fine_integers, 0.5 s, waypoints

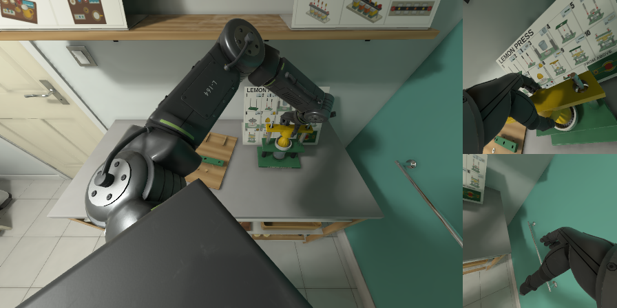R 520 -230 406, 0 0 -100, 100 0 0, 81, tips 13 -10 103, 18 89 104, 3 90 105, -11 90 102, -24 88 86. L 609 254 206, 0 0 -100, -43 -90 0, 54, tips 12 -6 105, 20 -72 105, 5 -73 105, -8 -36 47, -18 -35 43. Base. Head 48 52. Camera 105 55 661, 41 46 -79, 74 -67 0
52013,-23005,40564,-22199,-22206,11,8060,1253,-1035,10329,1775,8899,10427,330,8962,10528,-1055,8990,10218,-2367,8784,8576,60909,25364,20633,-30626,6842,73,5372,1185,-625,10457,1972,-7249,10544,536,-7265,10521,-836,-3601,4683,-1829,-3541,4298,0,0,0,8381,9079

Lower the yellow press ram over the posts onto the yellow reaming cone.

52001,-23017,40567,-22204,-22212,30,8060,1252,-1034,10329,1776,8898,10428,330,8961,10529,-1056,8989,10218,-2368,8783,8577,60944,25330,20019,-30694,6862,153,3913,1333,-3316,10058,1887,-5823,10399,532,-5895,10236,-854,-3541,4718,-1783,-3500,4303,-1,4,-4,8374,9078
